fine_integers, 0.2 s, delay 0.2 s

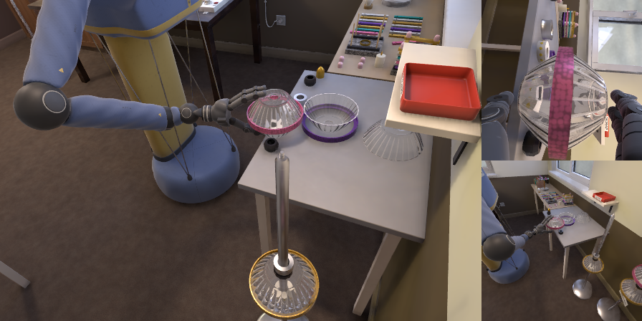R 623 -197 812, 88 46 -5, 4 3 100, 152, tips 0 -92 177, 15 91 178, -15 91 178. Base. Camera 1082 -972 1500, -42 56 -71, 85 51 -10
62303,-19652,81211,9610,15998,15202,15230,0,-9187,17662,1517,9074,17791,-1517,9075,17800,0,0,0

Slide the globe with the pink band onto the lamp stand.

62831,-19400,81257,9622,16010,15181,15230,0,-8786,17662,1517,8574,17791,-1517,8675,17800,-1,-4,-2
